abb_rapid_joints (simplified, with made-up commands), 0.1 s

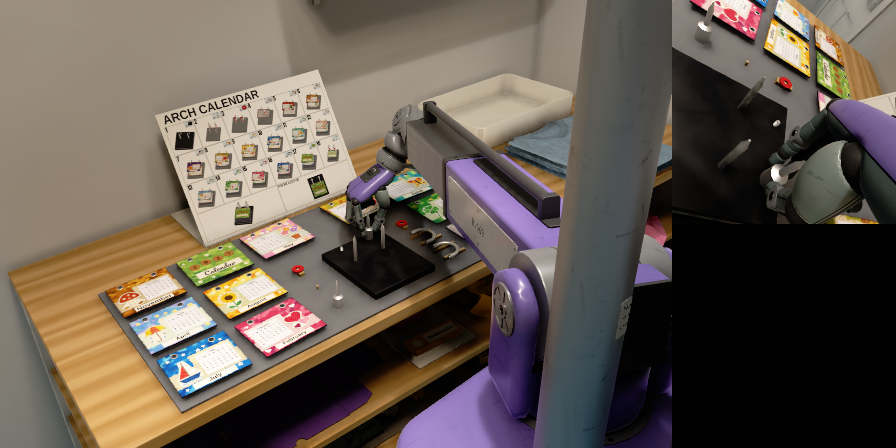R joints 30 82 240 36 -90 -102, 692 -245 48, -1 -1 -100, 34 94 -1, 11, tips 15 35 121, 23 62 123, 6 60 123, -8 30 71, -16 30 62. Torso joints 687. Base. Camera -244 536 785, 69 -51 -51, -63 -78 -6
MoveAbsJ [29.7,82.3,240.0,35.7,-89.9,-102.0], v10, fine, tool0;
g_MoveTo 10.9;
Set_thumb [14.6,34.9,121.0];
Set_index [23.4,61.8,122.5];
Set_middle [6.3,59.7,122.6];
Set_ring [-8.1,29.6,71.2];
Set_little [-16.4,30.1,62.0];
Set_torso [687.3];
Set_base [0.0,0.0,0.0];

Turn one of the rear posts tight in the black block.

MoveAbsJ [30.0,81.7,185.6,36.5,-73.3,-81.2], v1500, fine, tool0;
g_MoveTo 0.0;
Set_thumb [16.6,50.5,114.9];
Set_index [22.4,55.0,121.0];
Set_middle [5.6,51.3,118.9];
Set_ring [-8.1,28.5,67.2];
Set_little [-15.9,29.8,59.6];
Set_base [-0.2,0.1,0.0];
